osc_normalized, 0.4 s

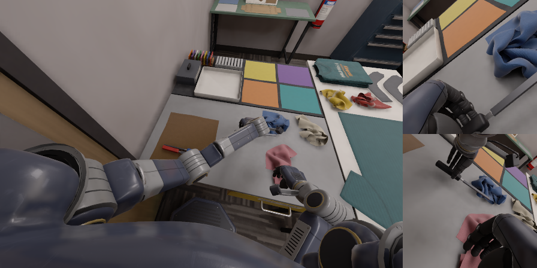R 300 -263 874, 0 0 -100, 100 -1 0, 29, tips 15 25 124, 21 69 126, 4 69 125, -12 70 122, -27 71 109. L 565 -154 805, 0 0 -100, -100 -3 0, 15, tips 16 -32 124, 21 -62 125, 4 -62 125, -12 -60 122, -28 -60 109. Base. Head 12 58. Camera 100 13 1462, 52 11 -85, 21 -98 0

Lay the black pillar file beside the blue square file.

[0.000, 0.000, 0.000, 0.000, 0.000, 0.000, 0.39, 0.000, 0.000, 0.000, 0.000, 0.000, 0.000, 0.000, 0.000, 0.000, 0.000, 0.000, 0.000, 0.000, 0.000, 0.000, -0.106, 0.239, 0.149, 0.000, -0.012, -0.022, 0.99, 0.000, 0.000, 0.000, 0.000, 0.000, 0.000, 0.000, 0.000, 0.000, 0.000, 0.000, 0.000, 0.000, 0.000, 0.000, 0.000, 0.000, 0.000, 0.000, 0.000]
